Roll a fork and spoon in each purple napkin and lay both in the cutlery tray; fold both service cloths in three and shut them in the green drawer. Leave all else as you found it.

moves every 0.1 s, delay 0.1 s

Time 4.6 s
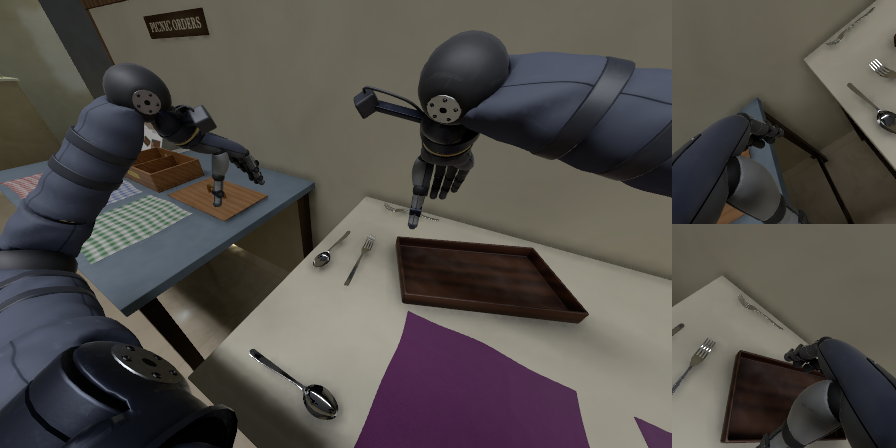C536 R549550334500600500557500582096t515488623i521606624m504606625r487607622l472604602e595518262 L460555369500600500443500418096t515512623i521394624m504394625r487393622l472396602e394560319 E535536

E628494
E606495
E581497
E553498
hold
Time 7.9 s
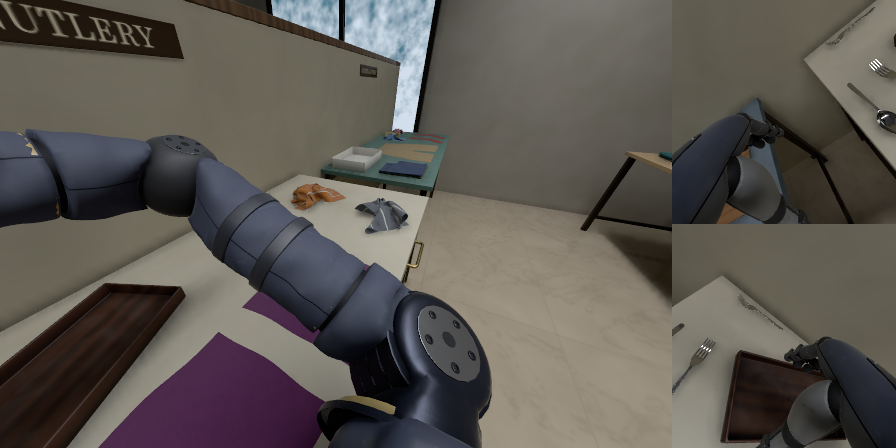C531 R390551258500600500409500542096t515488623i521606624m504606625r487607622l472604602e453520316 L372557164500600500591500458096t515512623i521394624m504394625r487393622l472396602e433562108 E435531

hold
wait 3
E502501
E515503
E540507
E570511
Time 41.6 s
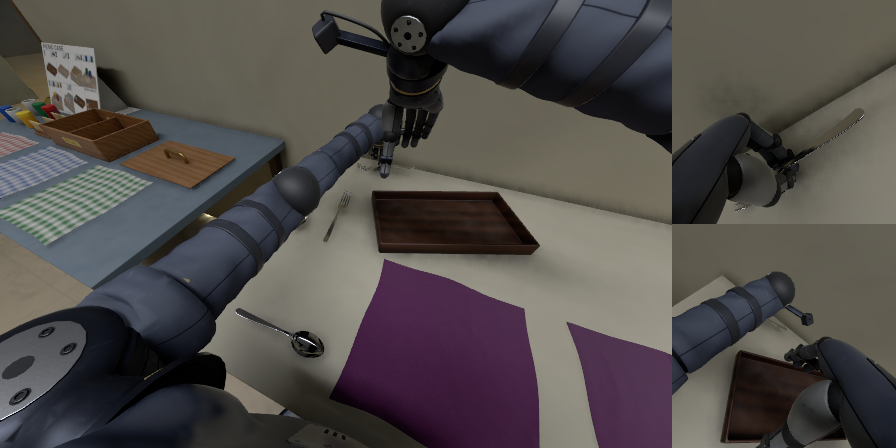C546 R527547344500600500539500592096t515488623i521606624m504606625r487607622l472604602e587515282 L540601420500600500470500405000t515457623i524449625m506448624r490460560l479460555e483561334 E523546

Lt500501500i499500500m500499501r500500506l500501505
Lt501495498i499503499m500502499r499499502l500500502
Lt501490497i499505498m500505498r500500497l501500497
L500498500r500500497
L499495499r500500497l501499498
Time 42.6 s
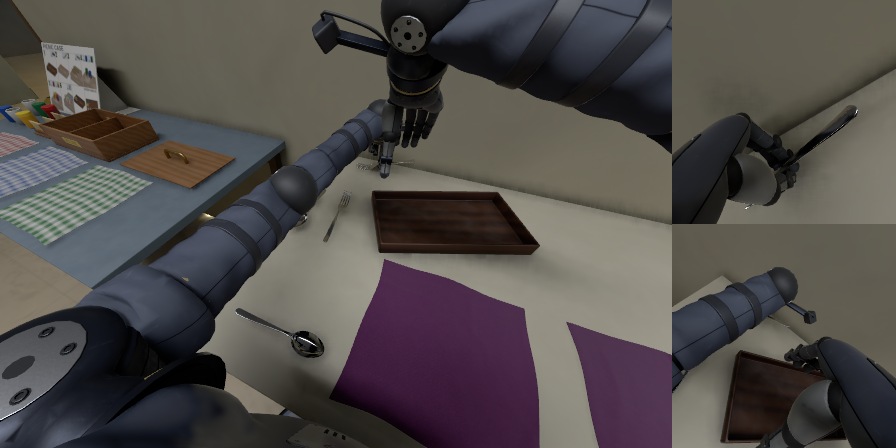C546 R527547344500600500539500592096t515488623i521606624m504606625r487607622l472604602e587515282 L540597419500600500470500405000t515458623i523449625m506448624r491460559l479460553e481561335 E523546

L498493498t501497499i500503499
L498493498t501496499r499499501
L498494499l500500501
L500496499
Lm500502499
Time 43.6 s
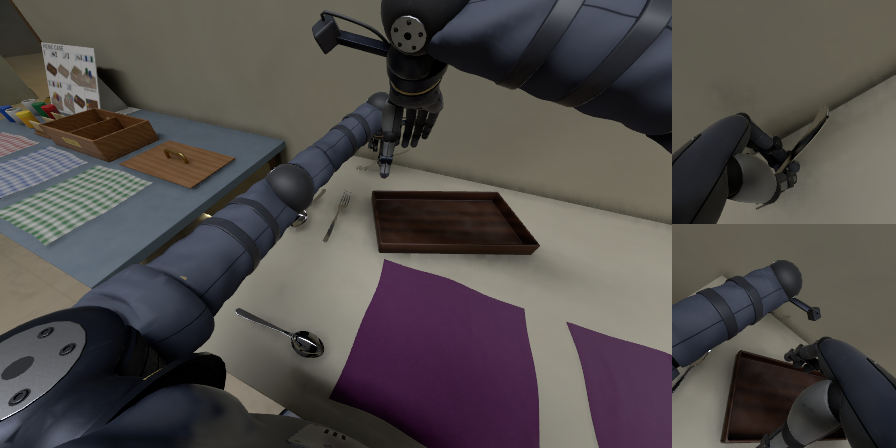C546 R527547344500600500539500592096t515488623i521606624m504606625r487607622l472604602e587515282 L539594419500600500470500405000t515458624i524450625m507449625r490458560l478459554e480560336 E523546

L500510502
L500508501i499503499
L500506501
L500504501
L500502500
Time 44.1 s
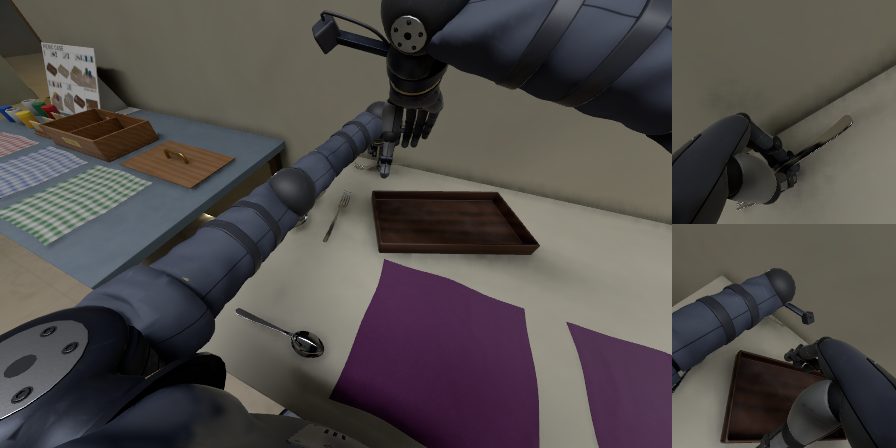C546 R527547344500600500539500592096t515488623i521606624m504606625r487607622l472604602e587515282 L539599419500600500470500405000t515458624i524450625m507449625r490458560l478459554e480562335 E523546

L500501500t500500499i500499500m500498500r500501501l501501501
Lt500506500i500492501m500492501r500502503l500500502
Lt500511501i501491500m500489501r500501505l501502503
Lt500510501i500489500m500491501r500500505l501502503
Lm500495500r500500502l501501503
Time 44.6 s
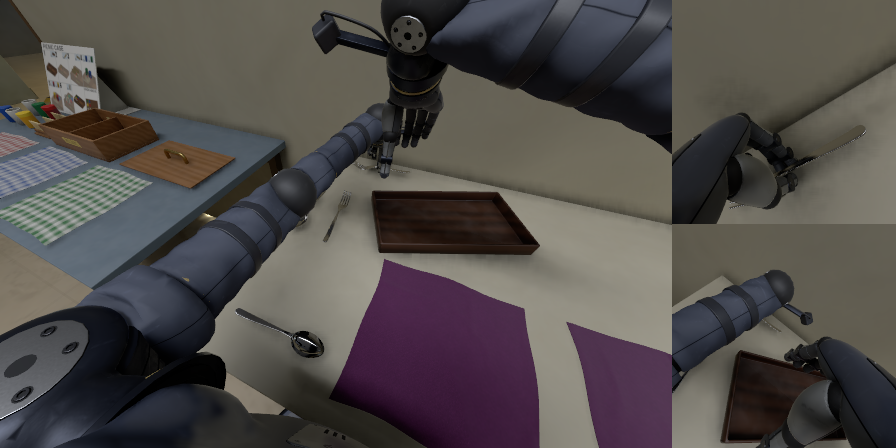C546 R527547344500600500539500592096t515488623i521606624m504606625r487607622l472604602e587515282 L539600420500600500470500405006t515464624i524443626m507442625r490460563l478460556e481562335 E523546

Lr500500502
hold
hold
Ll500500501
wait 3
R499501499499500502500
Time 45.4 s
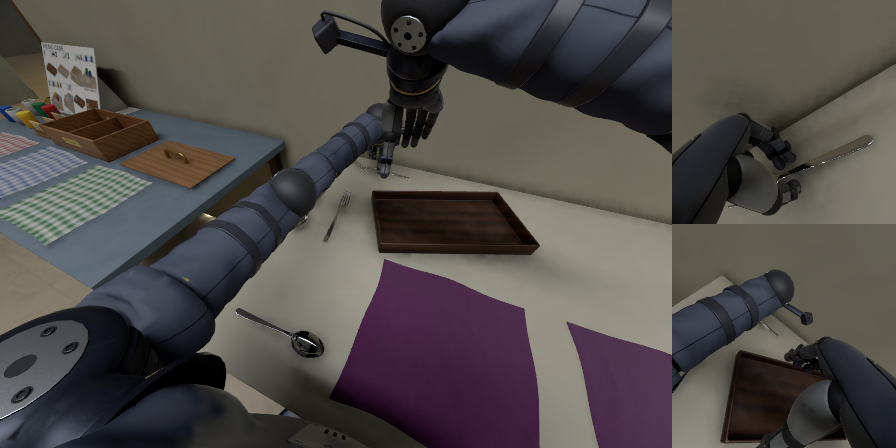C546 R527547344500600500539500592096t515488623i521606624m504606625r487607622l472604602e587515282 L539600420500600500470500405018t515470625i524436626m507437625r490460566l479461560e481562335 E523546

R497503498498500504500
R495505496498500507500e505502499
R492507495497500510500e507502498
R490508493495500513500e508504498
R487508491493501516500e509506498
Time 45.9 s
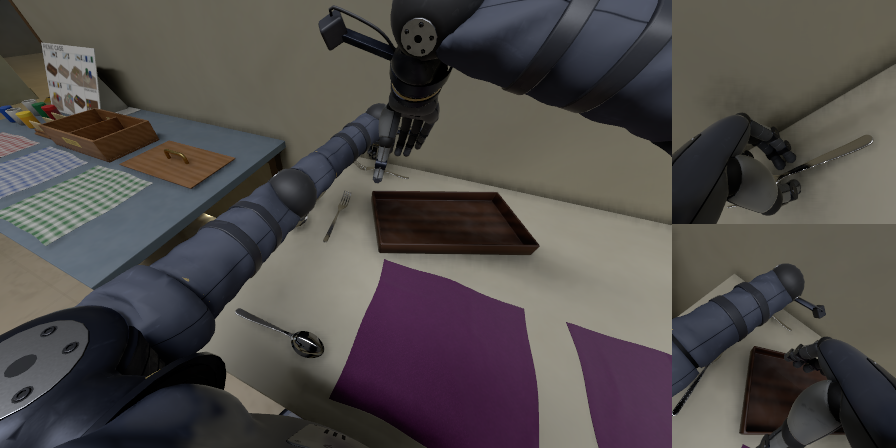C546 R523549342487599495539509592096t515488623i521606624m504606625r487607622l472604602e589516282 L539600420500600500470500405018t515470625i524436626m507437625r490460566l479461560e481562335 E523546

R485507488492502519500e512507497
R483505486491502522500e514508496
R480503484489504525500e515510496
R478498483487506529500e516511495
R476492482485507532500e517512494
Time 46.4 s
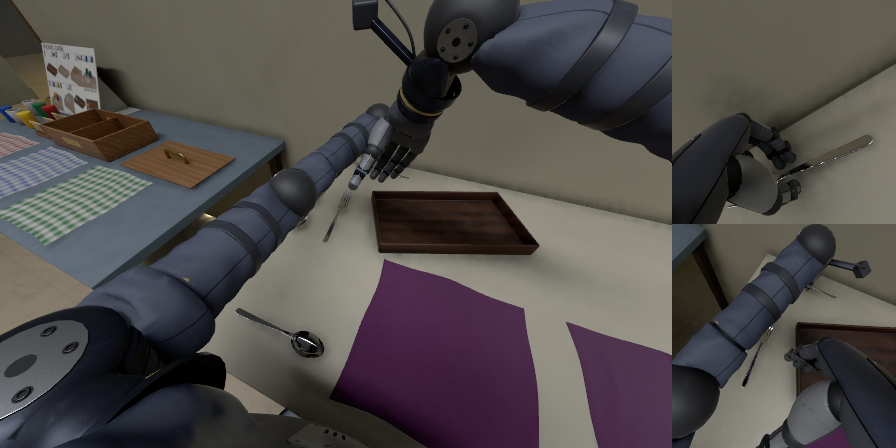C546 R512552334447583481533541585096t515488623i521606624m504606625r487607622l472604602e595521280 L539600420500600500470500405018t515470625i524436626m507437625r490460566l479461560e481562335 E523546

R477485482482509534500e518513493
R478476483480512536500e518513492
R480467485477514539500e518513491
R485459489473516541500e519515490
R492453496469517542500e518516490
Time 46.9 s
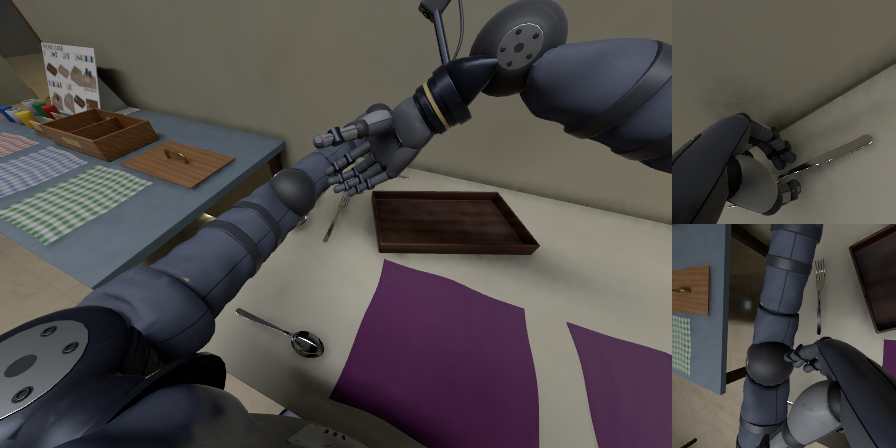C546 R498536325404520478504583556096t515488623i521606624m504606625r487607622l472604602e605527276 L539600420500600500470500405018t515470625i524436626m507437625r490460566l479461560e481562335 E523546

R501450503466518543500e517515489
R511450509463518543500e517514488
R521452515461517543500e516514488
R530458521459517542500e515515488
R537468526458516542500e514513487
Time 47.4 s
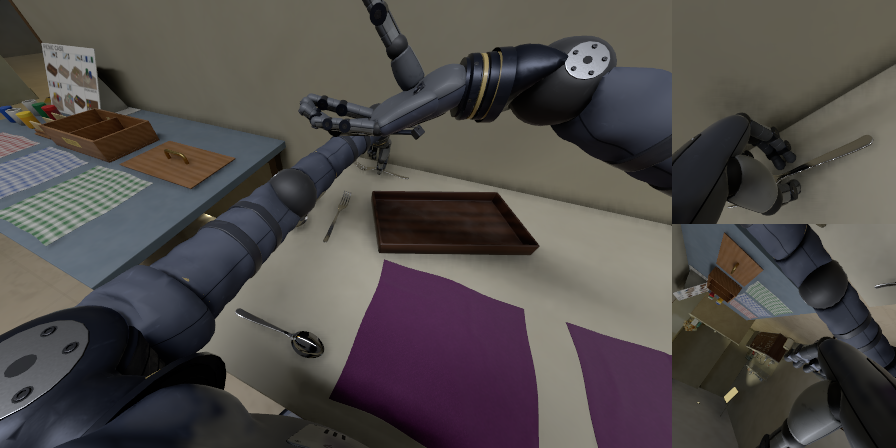C546 R504507331422443527442581503096t515488623i521606624m504606625r487607622l472604602e614535270 L539600420500600500470500405018t515470625i524436626m507437625r490460566l479461560e481562335 E523546

R543478529458515542500
R548489530457514542500
R549499527458514542500
R548509524460514541500
R547517520463513540500e508509490
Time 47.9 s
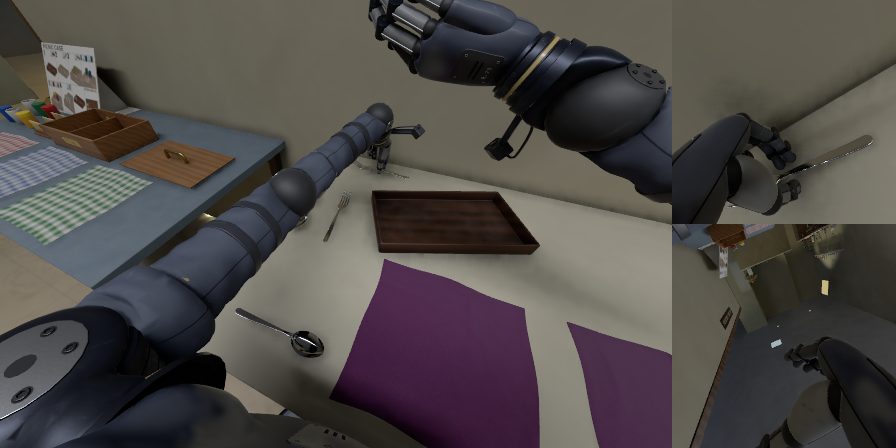C546 R531500349487456589401505488096t515488623i521606624m504606625r487607622l472604602e621540263 L539600420500600500470500405018t515470625i524436626m507437625r490460566l479461560e481562335 E523546

R545525515465514539500e508506489
R541529509467514538500e506505491
R537533504469515536500e506506492
R534536499471516534500e505503492
R531538494473517532500e505502492
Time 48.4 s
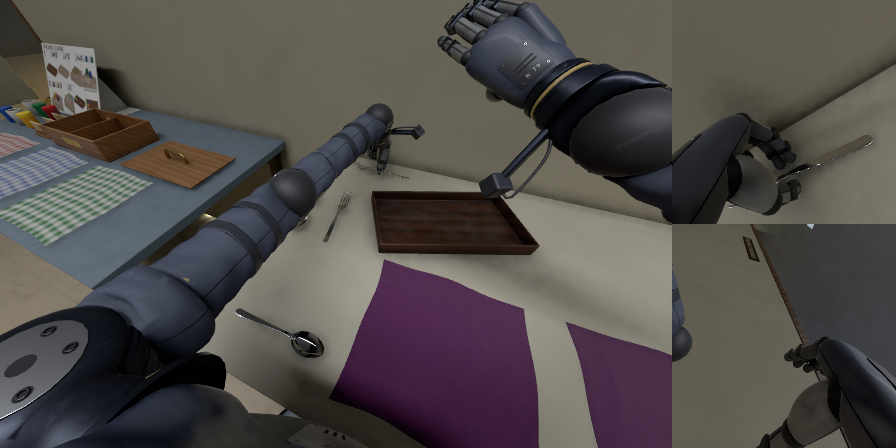C546 R556519355522524595425442532096t515488623i521606624m504606625r487607622l472604602e625545257 L539600420500600500470500405018t515470625i524436626m507437625r490460566l479461560e481562335 E523546

R528537489475517530500e504503493
R526536485477518528500e504503493
R523535482479518525500e503503494
R520533480481518521500e502501495
R518530479483518518500
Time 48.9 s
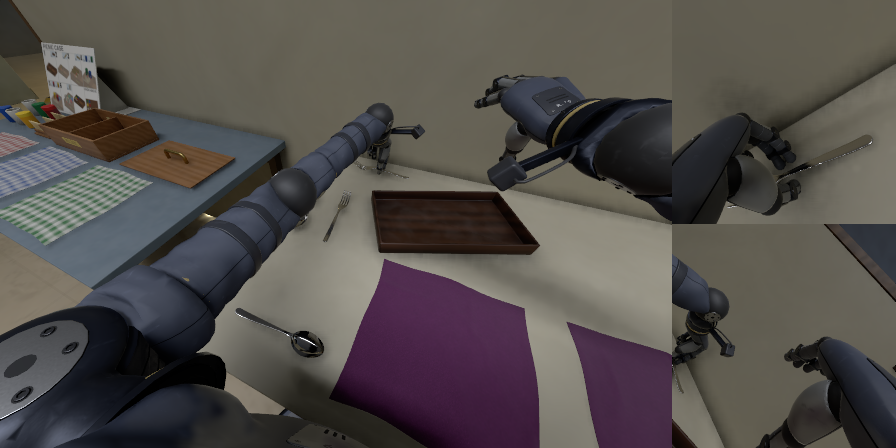C546 R571541346522573565479439576096t515488623i521606624m504606625r487607622l472604602e628546253 L539600420500600500470500405018t515470625i524436626m507437625r490460566l479461560e481562335 E523546

R516527478485517516500
R513524478486516514500
R512520479487515512500
R510517481489514509500
R508515483491512507500
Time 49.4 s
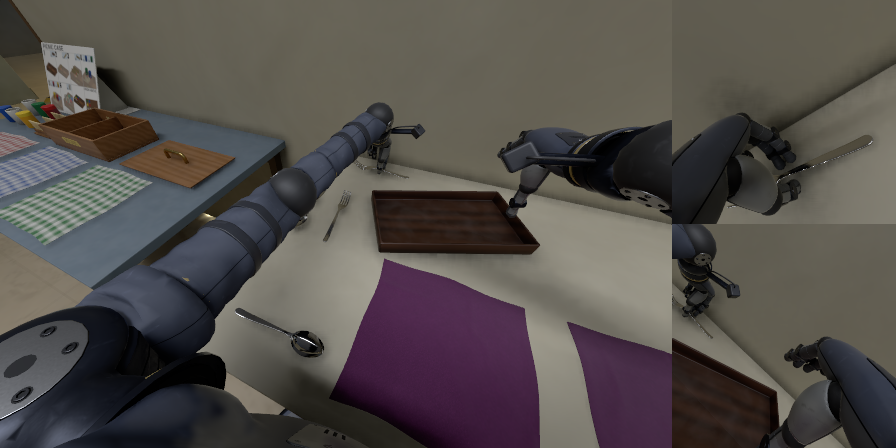C546 R578555333514592537520461590096t515488623i521606624m504606625r487607622l472604602e630548250 L539600420500600500470500405018t515470625i524436626m507437625r490460566l479461560e481562335 E523546

R506512485493510505500
R506509487495508504500
R504506491496505503500
R502503495497503501500
R501501498
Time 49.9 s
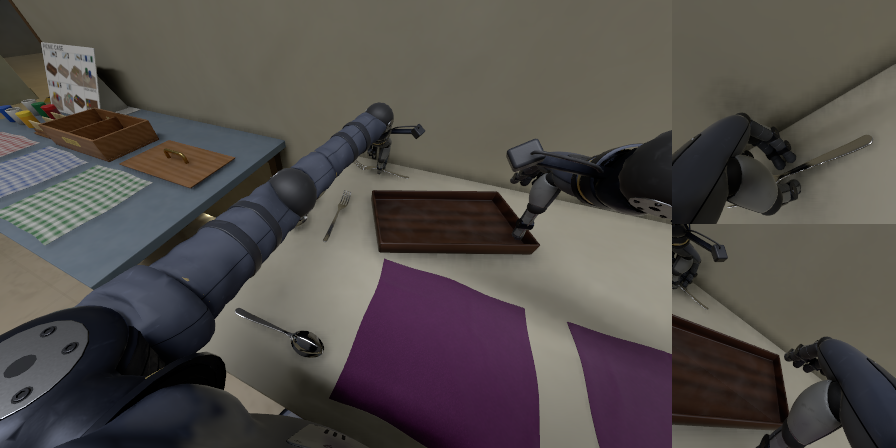C546 R581561326510596525537473589096t515488623i521606624m504606625r487607622l472604602e630549249 L539600420500600500470500405018t515470625i524436626m507437625r490460566l479461560e481562335 E523546

hold
R500500500500500500500
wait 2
L499500500500502500500
L497500501500504500500
L496500501500506500500
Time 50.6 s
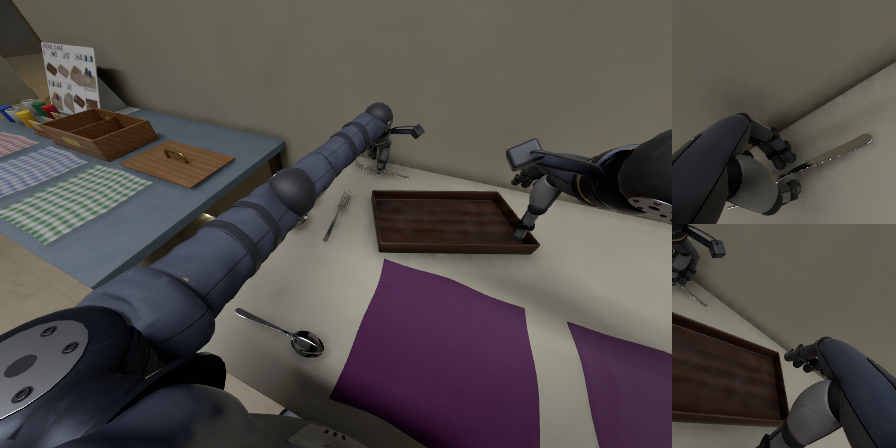C546 R582561326510597524538474589096t515488623i521606624m504606625r487607622l472604602e630549249 L539600420500600500468500405018t515470625i524436626m507437625r490460566l479461560e480562335 E523546

L496499501500506500500
L496499501500506500500
L496500501500506500500
L497500501500504500500
hold
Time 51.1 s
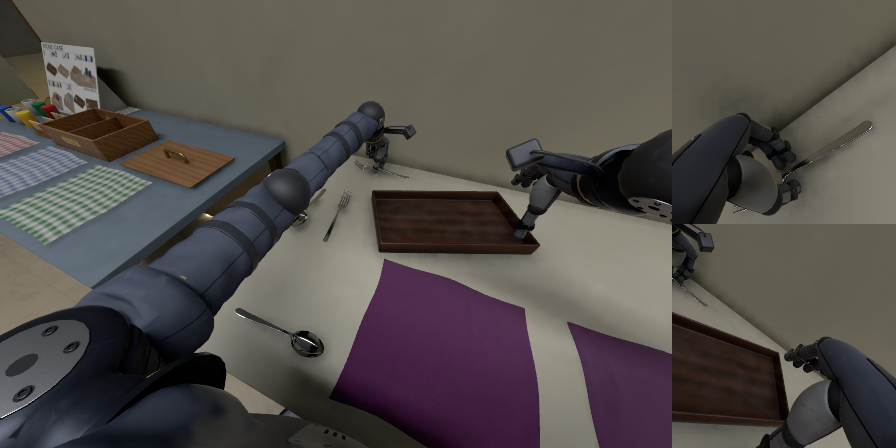C546 R582561326510597524538474589096t515488623i521606624m504606625r487607622l472604602e630549249 L537600420500600500457500410018t515470625i524436626m507437625r490460566l479461560e478563336 E523546

hold
Lt500499500i500502500m500501500
Lt500494500i500506500m500505500
Li500507500
Lt500495500i500507500m500505500
L500500500t500495500i500507500m500505500
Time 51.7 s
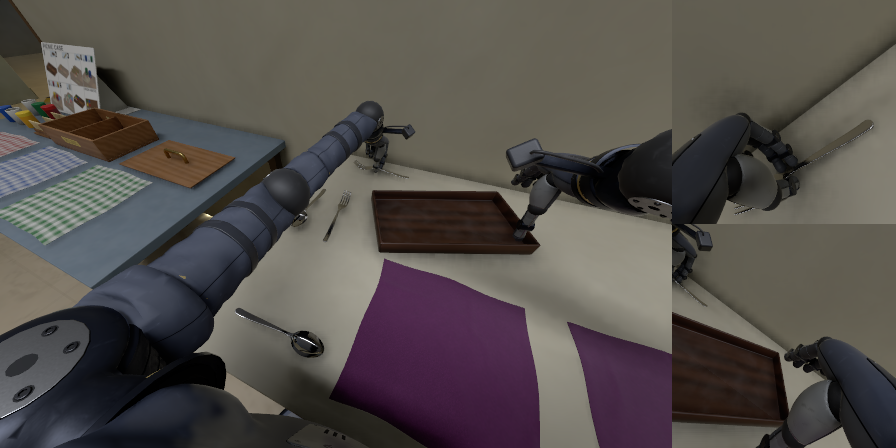C546 R582561326510597524538474589096t515488623i521606624m504606625r487607622l472604602e630549249 L537600420500600500457500410008t515465625i524442626m507441625r490460566l479461560e477563336 E523546

Lt500495500i500507500m500506500
Lt500497499i499503499m500501499
Lt501492497i498504498m499502498r500500498l500499498
Lt501490496i499503498m499502498r500500497l501500497
Li500501499r500500497l501500497
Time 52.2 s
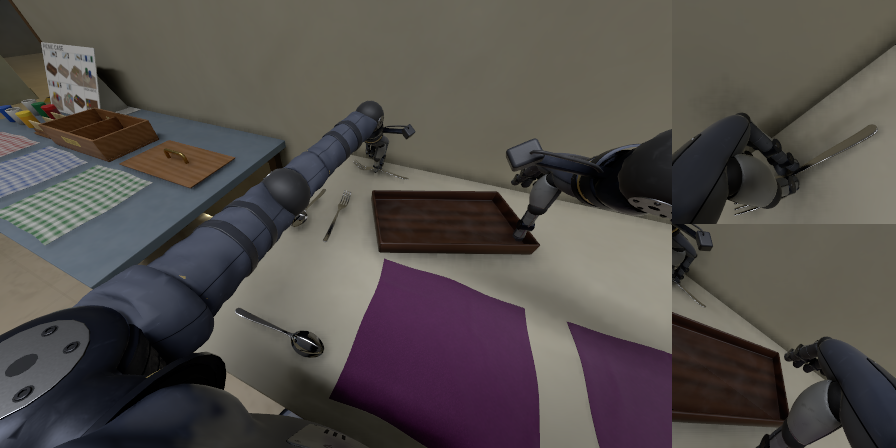C546 R582561326510597524538474589096t515488623i521606624m504606625r487607622l472604602e630549249 L537600420500600500457500410004t515465625i523448626m506444625r490460565l479461559e478563336 E523546

Lt501491497i500501498r500500497l501499497
Lr500500497l501500497
hold
Li499504498r500500497l500500498
hold
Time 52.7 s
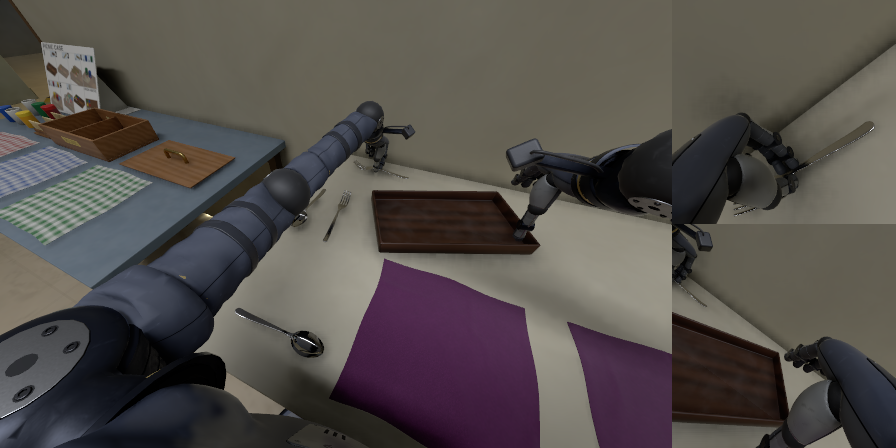C546 R582561326510597524538474589096t515488623i521606624m504606625r487607622l472604602e630549249 L537600420500600500457500410004t515463624i524445625m506443625r490460561l479461554e477563336 E523546

hold
L499497499r500499498l500499499
L498494499
L498493499
L499492498r500498499l500499500
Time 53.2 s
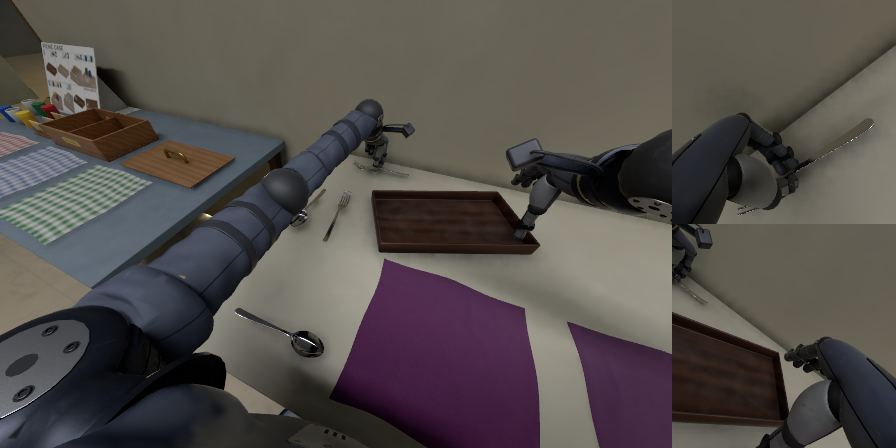C546 R582561326510597524538474589096t515488623i521606624m504606625r487607622l472604602e630549249 L536598420500600500457500410004t515463624i524446625m506443625r490459558l479460552e477563336 E523546

L499492498
L498493498
L498492499
L498493499t501495499i499504499m500501499r500500501
L499493498
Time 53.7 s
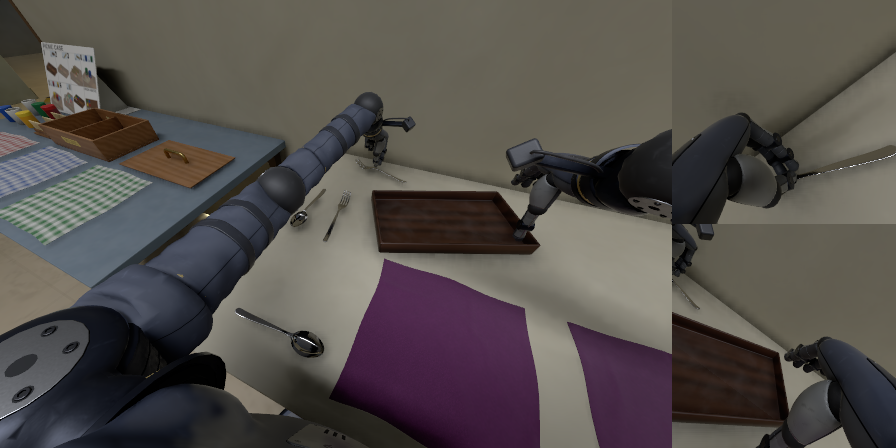C546 R582561326510597524538474589096t515488623i521606624m504606625r487607622l472604602e630549249 L535594419500600500457500410000t515458623i524448625m506445624r490457557l478459552e475562337 E523546

L499494498t500499500m500501500r500501501l501501501
L499496499t500499501i500501500m500503501r500502508l501502507
hold
Lt500498501m500503501l500501505
L500500500t500497499i499503499m500501499l500500501
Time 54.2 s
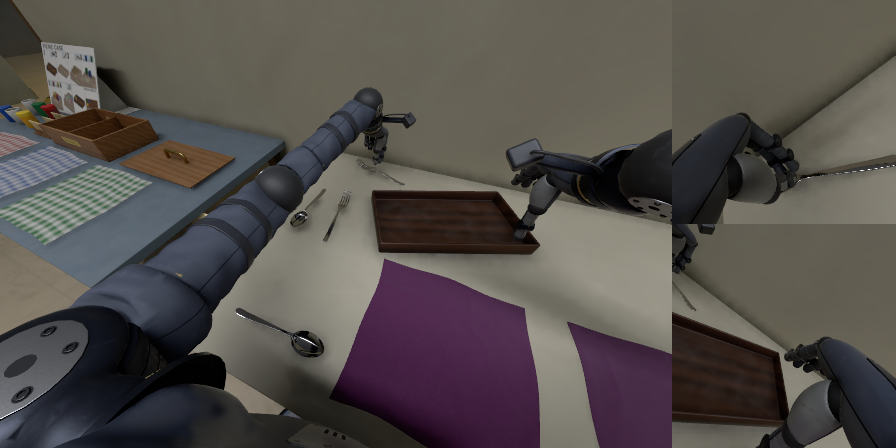C546 R582561326510597524538474589096t515488623i521606624m504606625r487607622l472604602e630549249 L535592419500600500457500410000t515459624i524448625m506448625r490460565l479461559e474562337 E523546

L500500500500501500500t501495498i499504499m500502499r500500499l500500499
L499500500500506500500t500500499i500499500m500498499
L498502500500511500500t500509500i501490501m500491500r499500500l501500500
L498503500500513500500t500514501i501488501m500487501r500500501l500500501
L499504500500513500500t500513501i500488500m500488501
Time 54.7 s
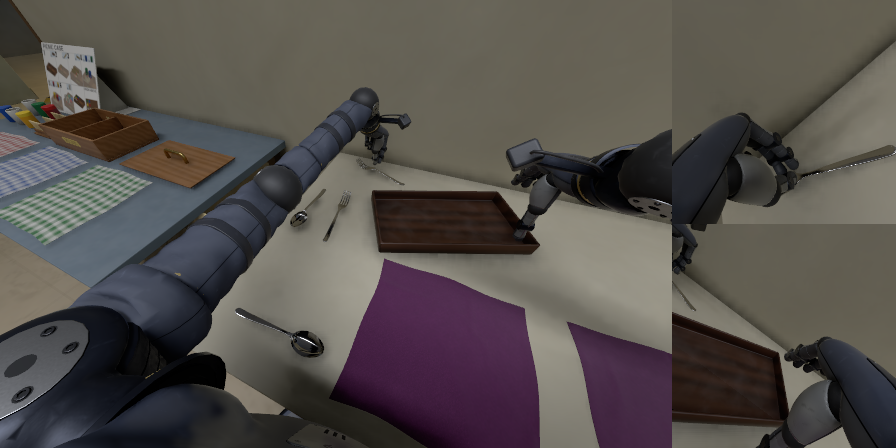C546 R582561326510597524538474589096t515488623i521606624m504606625r487607622l472604602e630549249 L535593419500600500447500415004t515462624i524443626m506443625r490460565l479461559e474562337 E523546

L499503500500512500500m500494500
L499503500500511499500
L500504500500507499500
L500506500500503500500
L500506500
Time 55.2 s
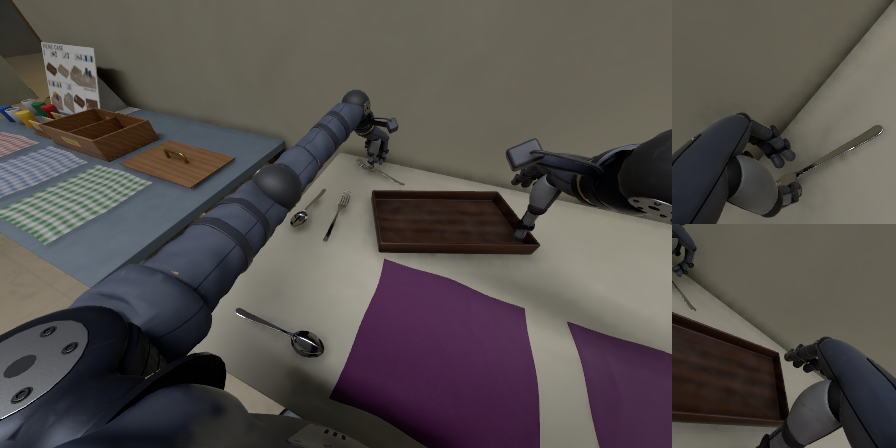C546 R582561326510597524538474589096t515488623i521606624m504606625r487607622l472604602e630549249 L534595419500600500432500427023t515473625i524434625m506434625r490460566l479461560e474561338 E523546

L500506500
L500505500
L500505500
L500505500
L500505500
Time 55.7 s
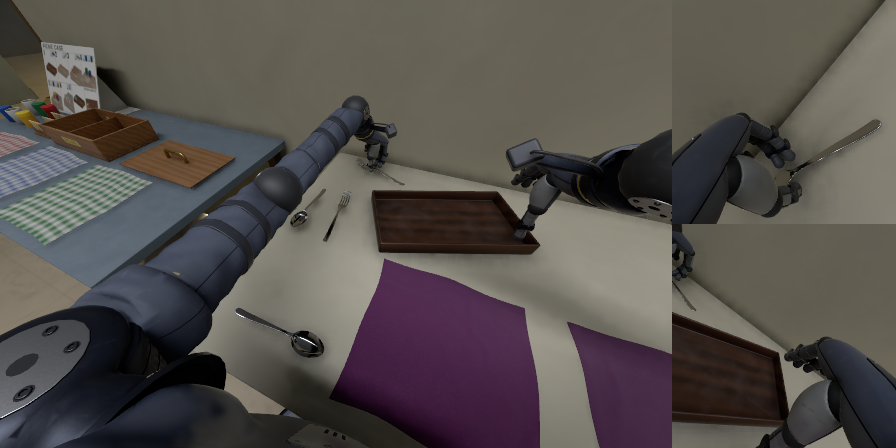C546 R582561326510597524538474589096t515488623i521606624m504606625r487607622l472604602e630549249 L534598419500600500432500427023t515473625i524434625m506434625r490460566l479461560e474563337 E523546

L500505500
L500505499
hold
hold
Lt500494499i500504500m500504500
Lt500493499i500505500
